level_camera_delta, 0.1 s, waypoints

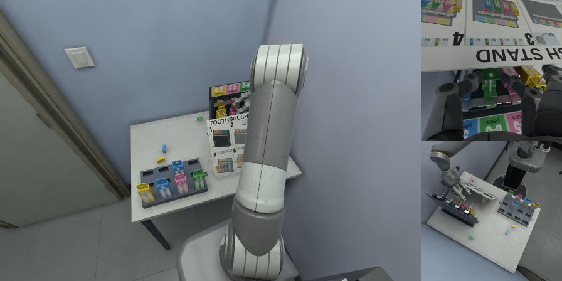R 225 592 732, -21 97 15, -95 -17 -27, 34, tips 0 -30 176, 30 108 168, 0 28 178, -30 109 169. Base. Head -23 49. Camera 819, 0 75 66, 100 0 0

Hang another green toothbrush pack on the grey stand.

R495502517500500500486t500504499i500502499m500496499r500501498 B500500501 E501500
